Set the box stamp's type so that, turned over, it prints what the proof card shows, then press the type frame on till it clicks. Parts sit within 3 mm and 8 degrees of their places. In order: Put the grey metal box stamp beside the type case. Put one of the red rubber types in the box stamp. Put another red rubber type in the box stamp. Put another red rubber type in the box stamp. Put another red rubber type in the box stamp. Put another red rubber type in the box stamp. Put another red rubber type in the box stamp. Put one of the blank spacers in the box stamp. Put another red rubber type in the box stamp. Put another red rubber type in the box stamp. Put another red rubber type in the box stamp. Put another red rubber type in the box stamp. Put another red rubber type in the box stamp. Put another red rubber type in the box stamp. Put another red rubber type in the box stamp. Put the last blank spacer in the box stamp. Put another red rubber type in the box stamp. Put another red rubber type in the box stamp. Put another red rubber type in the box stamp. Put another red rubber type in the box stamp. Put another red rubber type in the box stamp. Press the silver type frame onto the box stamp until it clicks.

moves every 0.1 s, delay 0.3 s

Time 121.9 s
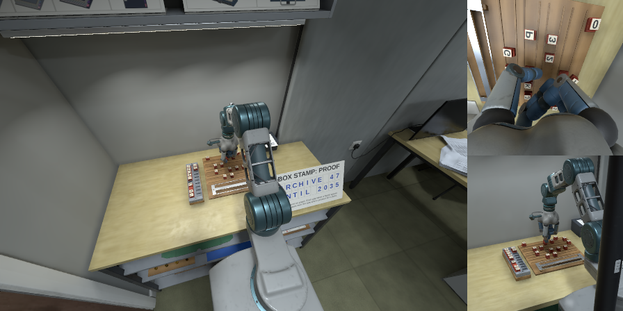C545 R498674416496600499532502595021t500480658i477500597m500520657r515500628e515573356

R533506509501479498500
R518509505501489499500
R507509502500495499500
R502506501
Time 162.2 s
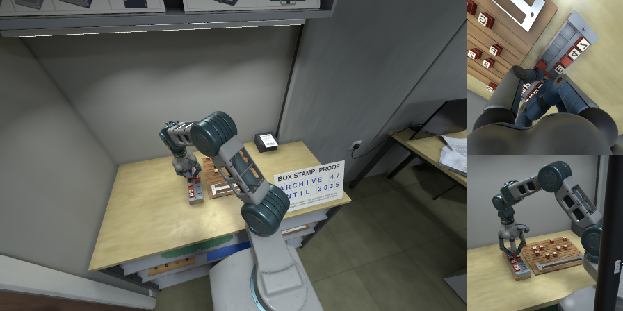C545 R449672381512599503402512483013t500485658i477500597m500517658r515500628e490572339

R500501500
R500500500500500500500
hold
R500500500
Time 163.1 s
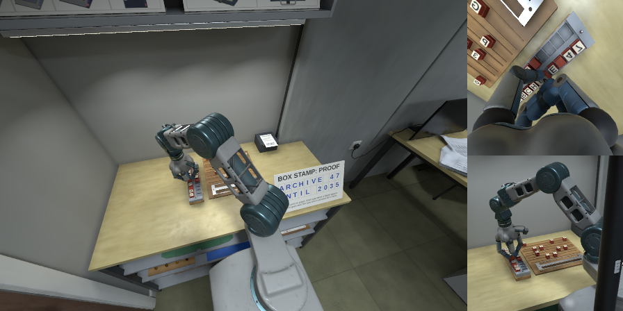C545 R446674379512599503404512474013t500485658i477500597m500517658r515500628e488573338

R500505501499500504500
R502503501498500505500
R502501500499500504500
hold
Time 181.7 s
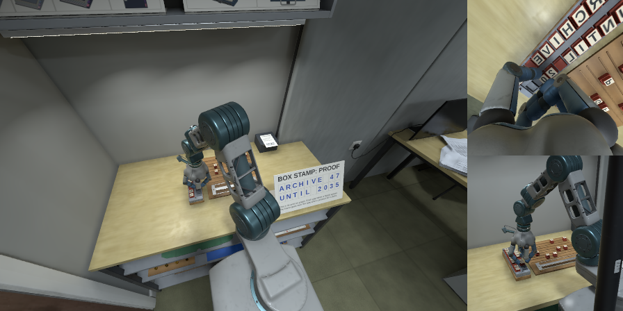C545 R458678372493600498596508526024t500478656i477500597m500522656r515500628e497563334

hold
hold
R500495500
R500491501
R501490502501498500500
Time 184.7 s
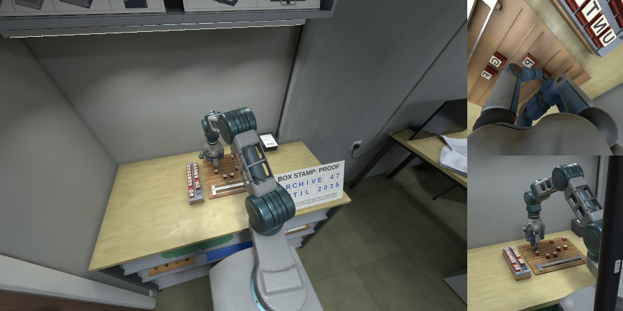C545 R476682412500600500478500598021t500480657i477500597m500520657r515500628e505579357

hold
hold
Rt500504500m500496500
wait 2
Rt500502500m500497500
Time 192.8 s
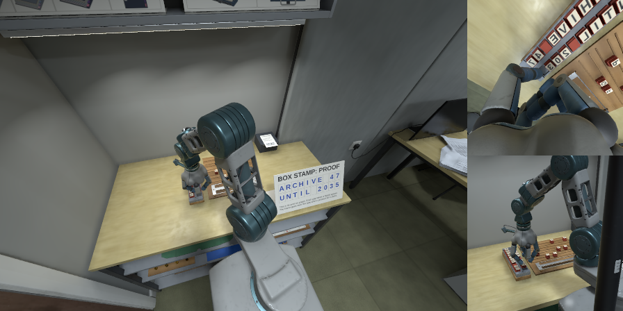C545 R461672362500600500596500527022t500480658i477500597m500522657r515500628e499558324

R536500544500473500500
R543500552500469500500
R546500556500466500500
R547500556500465500500
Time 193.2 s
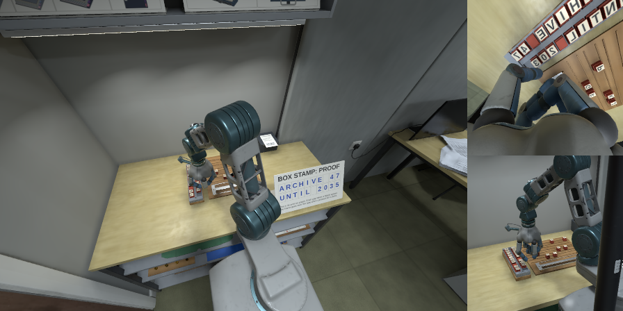C545 R468672371500600500590500544022t500480658i477500597m500522657r515500628e503559329

R547500556500465500500
R548500557501465500500
R548500557501465500500
R546500556501465500500
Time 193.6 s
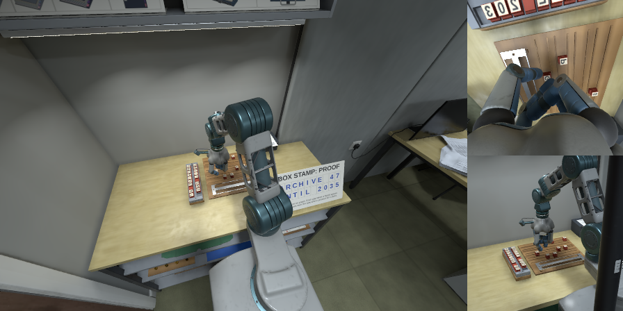C545 R487672393500600499559500580022t500480658i477500597m500522657r515500628e513563342

R543501552500467500500
R538502546501471500500
R529508535501478500500
R520513525501485500500
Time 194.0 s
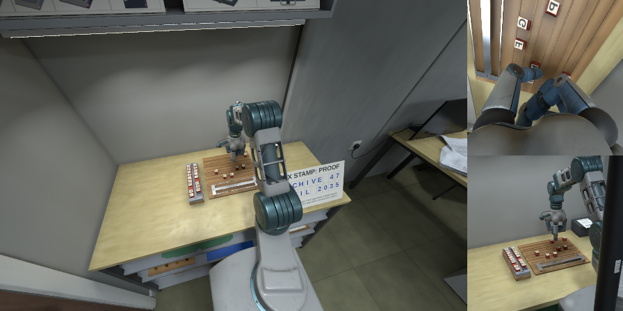C545 R507672417500600500513500599022t500480658i477500597m500522657r515500628e523572356

R510515514501491500500
R503512506
R500506501
hold
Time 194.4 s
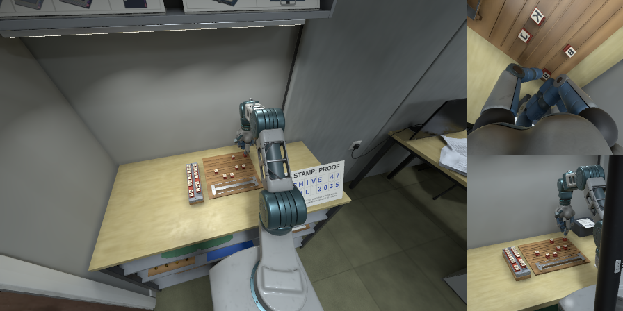C545 R520675433500600499479501598022t500480658i477500597m500522657r515500628e530584367

hold
hold
R499506500
R499513500
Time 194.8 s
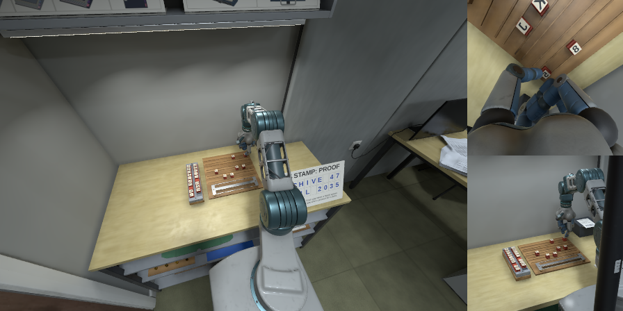C545 R521678434500600500476500597022t500480658i477500597m500522657r515500628e530586368

R500514501
R500511501
R500506500
hold
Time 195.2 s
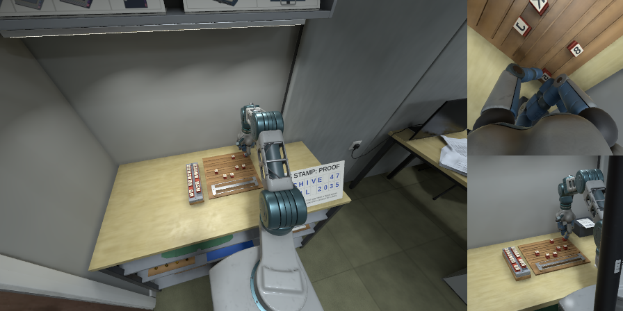C545 R521681434500600500476500597022t500480658i477500597m500522657r515500628e530587369

hold
Rt500504500m500494500
hold
hold
Rm500497500
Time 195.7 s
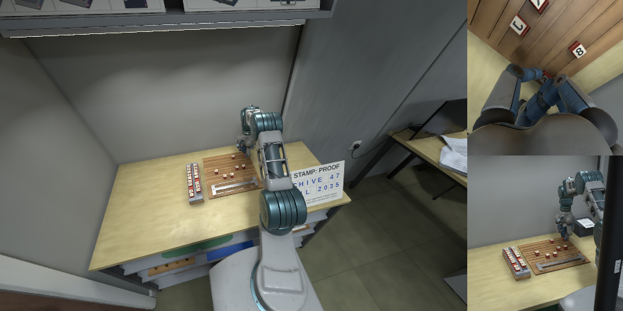C545 R521684435500600500476500597022t500480658i477500597m500522657r515500628e530588370

Rt500502499m500495499
Rt500503499m500494499
Rt500504498m500492497
Rt500505498m500492496
Rt500506497m500492495
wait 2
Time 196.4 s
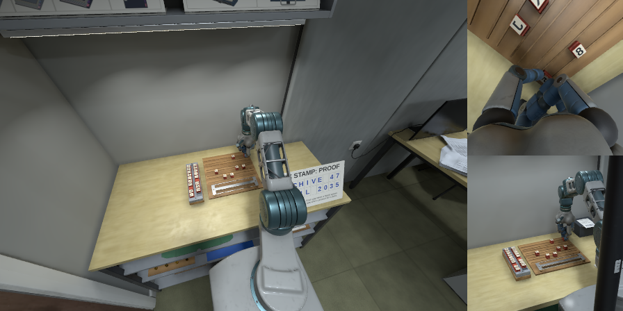C545 R521683435500600500476500597014t500483658i477500597m500516659r515500628e530588370

R500495500
R500488500
R499480499
R498476496500501500500
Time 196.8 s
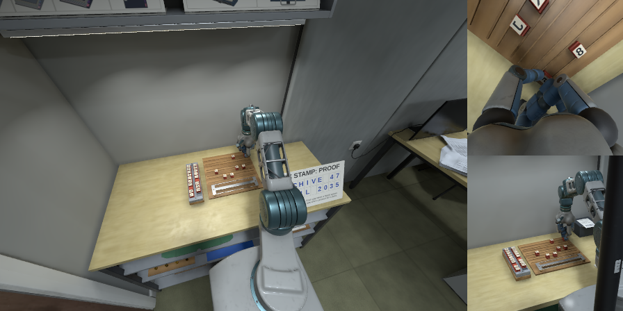C545 R521683435500600500476500597013t500484657i477500597m500516658r515500628e530588370

R491478489500506500500
R483483480499512501500
R472491467499520502500
R464497456499527502500
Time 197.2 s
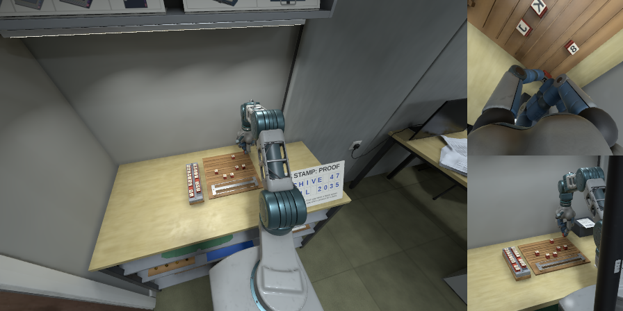C545 R520675434500600501478499597013t500484657i477500597m500516657r515500628e530584367

R457499448498532502500e484473471
R453499444497534502500
R452500442497535503500
R451500441497536503500
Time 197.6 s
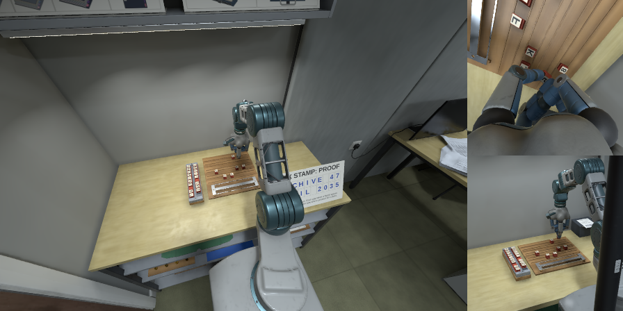C545 R507672418497600500510500600013t500484657i477500597m500516657r515500628e526574359

R452500441496536503500
R453500442495536503500
R453500443495535502500
R455500445496534502500
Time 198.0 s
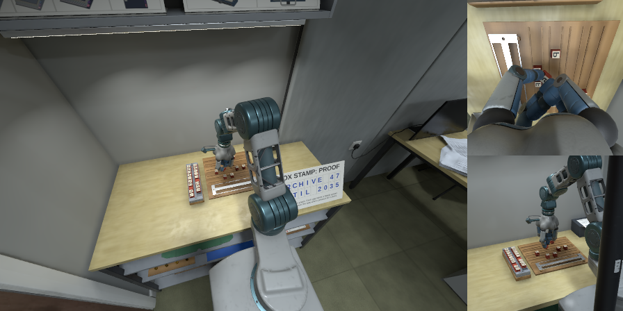C545 R487672394494600499557504582013t500484657i477500597m500516657r515500628e517564345

R462500454496529502500
R471500465496522501500
R482501478497514501500
R489503487499508501500
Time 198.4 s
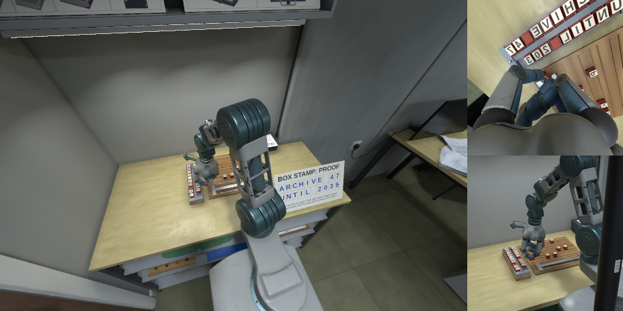C545 R468672370489599498589510544013t500484657i477500597m500516657r515500628e508559331

hold
R499501499
hold
hold
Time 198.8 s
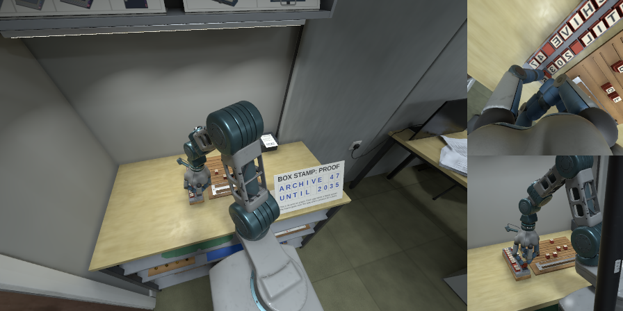C545 R460673362488599497596512526013t500484657i477500597m500516657r515500628e503558326

hold
R501505500
R501510500499500500500
R503511500
R503509501
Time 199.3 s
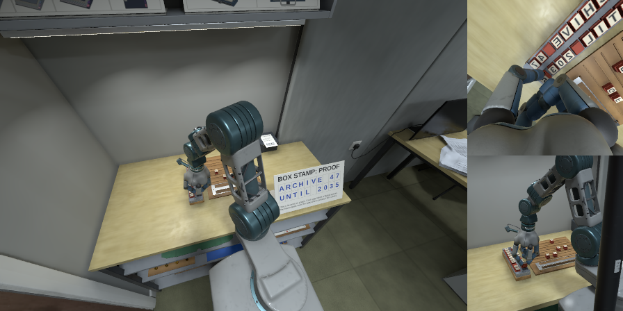C545 R460673362488599497596513526013t500484657i477500597m500516657r515500628e503558326

R502506501
R501504500
Rt500501500m500500501
hold
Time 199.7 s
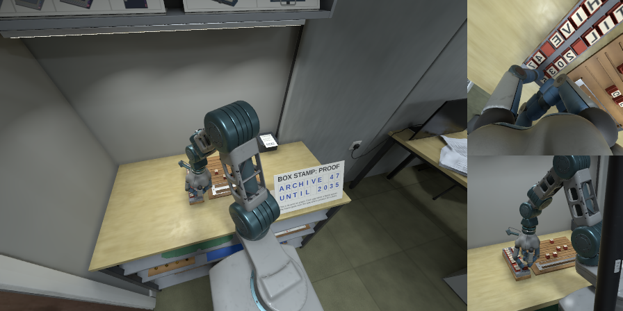C545 R461677362488599496596513526013t500484657i477500597m500516657r515500628e502559328

R500500500t500502500
Rm500498500
Rt500504499m500496499
Rt500495499m500502499
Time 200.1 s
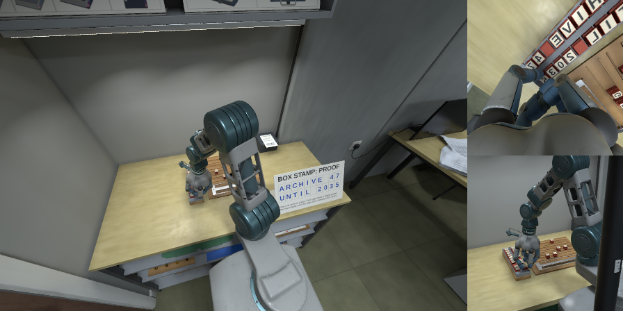C545 R461678362488599496596513526015t500483658i477500597m500517658r515500628e501559329

Rt500491498m500504499
Rt500490497m500505499
Rt500496500m500503500
Rt500501502m500501500
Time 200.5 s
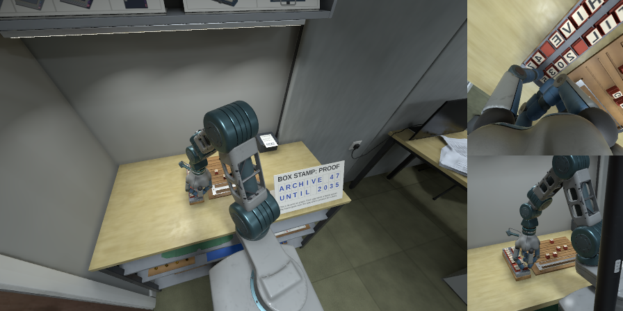C545 R461678362488599496596513526017t500481658i477500597m500518658r515500628e501559329

Rt500508503m500499501
Rt500510502
Rt500506501m500499500
Rt500500499
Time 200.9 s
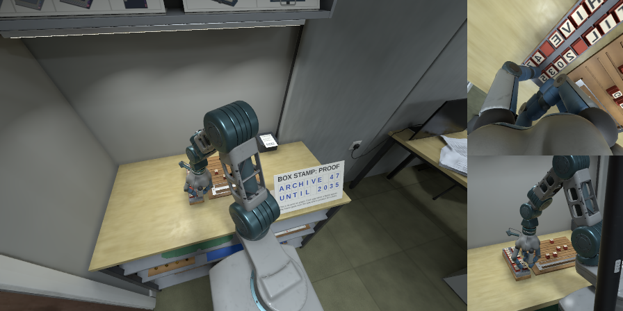C545 R461678362488599496596513526025t500477657i477500597m500521658r515500628e501559329

Rt500496498
Rt500492497
Rt500492497
Rt500499500m500501500
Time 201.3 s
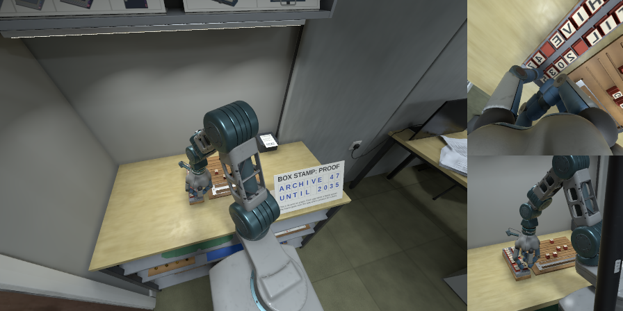C545 R461678362488599496596513526019t500482659i477500597m500520658r515500628e501559329

Rt500503502
Rt500509503
Rt500506502
R500499500t500501500
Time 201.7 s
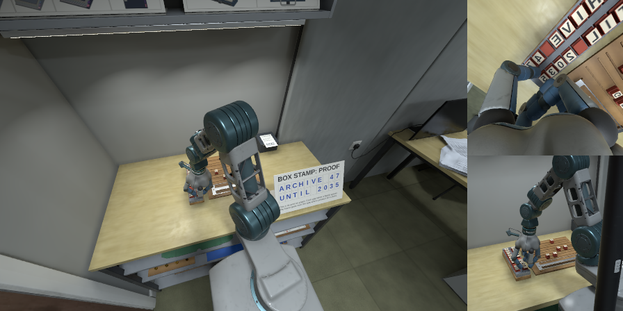C545 R461678362488599496596513526025t500476656i477500597m500521658r515500628e501559329

R501496500t500498498
R501491500t500496497
R503486501t500498498
R508483503501500499500t500499500m500501499
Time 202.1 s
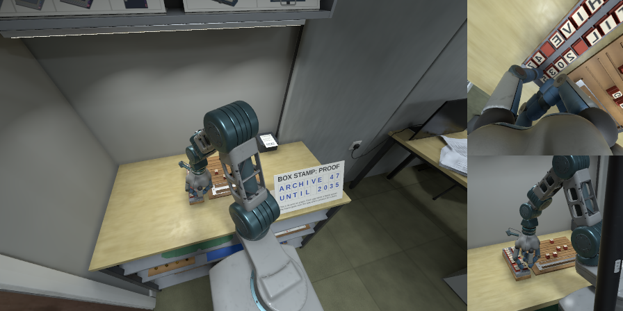C545 R461678362488599496596513526020t500481659i477500597m500521658r515500628e501559329

R520487508501500497500t500501501
R531493512501500495500
R538498515501500493500
R539500514502500493500
